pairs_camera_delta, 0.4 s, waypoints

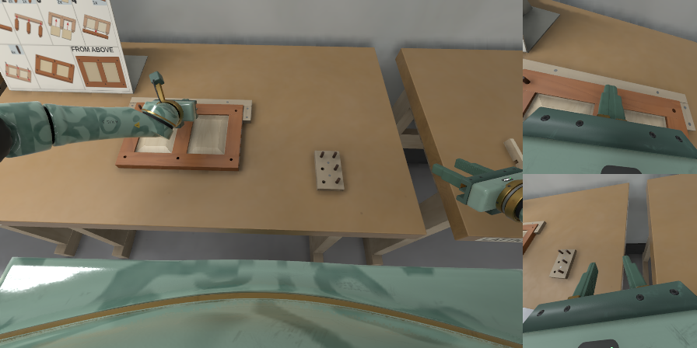R 406 -14 530, -20 -43 88, 97 -21 12, 46. L -228 -213 739, 2 -45 89, 100 3 -1, 0. Base. Camera 1468, 0 -47 -88

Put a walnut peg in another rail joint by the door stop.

R: position x=+0 y=+0 z=+0 | L: position x=+6 y=-6 z=-15 rotation rx=+0.0 ry=+0.1 rz=+0.2
